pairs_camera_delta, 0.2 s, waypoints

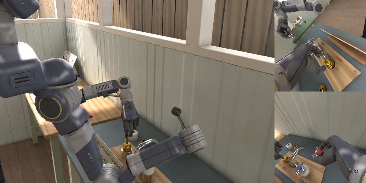R 160 198 953, -42 46 78, 80 -21 56, 12, tips 15 27 124, 15 64 125, 6 45 62, -10 43 55, -22 42 51. L -49 194 1180, -2 94 33, -27 -32 91, 38, tips 15 -21 125, 24 -74 125, 6 -74 125, -10 -41 66, -22 -39 60. Base. Camera 740, 0 -94 -35

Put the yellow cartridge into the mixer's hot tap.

R: position x=+0 y=+0 z=+0 grip=-12 thumb thumb_x=+5 thumb_y=+38 thumb_z=-17 index index_x=+8 index_y=-38 index_z=-21 middle middle_x=+0 middle_y=+0 middle_z=+0 ring ring_x=+0 ring_y=+0 ring_z=+0 little little_x=+0 little_y=+0 little_z=+0 | L: position x=+13 y=-22 z=+10 rotation rx=+0.9 ry=-5.7 rz=-1.9 grip=+16 thumb thumb_x=+0 thumb_y=+9 thumb_z=+0 index index_x=+0 index_y=-7 index_z=+0 middle middle_x=+0 middle_y=-7 middle_z=+0 ring ring_x=+0 ring_y=+0 ring_z=+0 little little_x=+1 little_y=+0 little_z=+0 | base forward=+0 left=+0 turn_left=+0.0
